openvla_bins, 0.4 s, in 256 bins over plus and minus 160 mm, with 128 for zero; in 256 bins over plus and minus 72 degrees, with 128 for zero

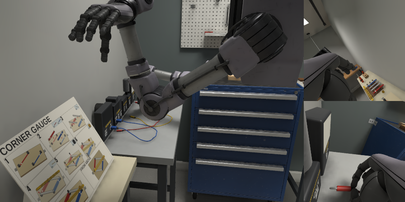R -65 18 1573, -27 84 46, 58 -24 78, 0, tips 15 36 108, 21 51 109, 5 45 65, -12 42 58, -28 40 52. L -137 -123 590, -27 95 -15, 32 23 92, 96, tips 15 12 123, 26 -105 124, 5 -106 125, -16 -106 122, -40 -102 103. Base. Camera 571, 0 -95 -32

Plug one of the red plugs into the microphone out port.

128 128 128 128 128 128 0 128 128 128 128 128 128 128 128 128 128 128 128 128 128 128 128 128 128 128 128 128 255 128 128 128 128 128 128 128 128 128 128 128 128 128 128 128 127 130 128
